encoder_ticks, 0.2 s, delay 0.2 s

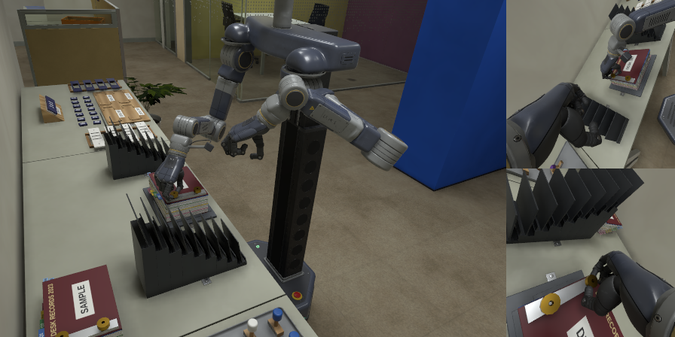R joints -9 23 -35 92 9 -73 8, 445 83 96, -1 0 -100, 78 63 0, 9, tips 17 29 106, 18 63 108, 7 43 68, -10 40 60, -21 40 54. L joints 105 75 -64 128 103 -83 -13, 312 293 317, 0 -1 -100, -81 59 0, 23, tips 17 -20 106, 17 -73 108, 6 -43 74, -10 -40 66, -21 -39 60. Torso joints 625. Base. Camera 745 1070 795, -45 -74 -49, -87 48 6
1945,2307,1648,3091,2151,1212,2138,9,17,29,106,18,63,108,7,43,68,-10,40,60,-21,40,54,3241,2897,1315,3508,3214,1102,1899,23,17,-20,106,17,-73,108,6,-43,74,-10,-40,66,-21,-39,60,625,0,0,2048

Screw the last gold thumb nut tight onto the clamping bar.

1731,2376,1687,2993,1826,978,2792,0,18,34,104,19,55,105,7,43,64,-10,40,58,-21,41,52,3240,2898,1314,3507,3213,1103,1899,23,16,-21,107,17,-73,108,6,-44,74,-10,-40,66,-21,-39,60,625,0,0,2048
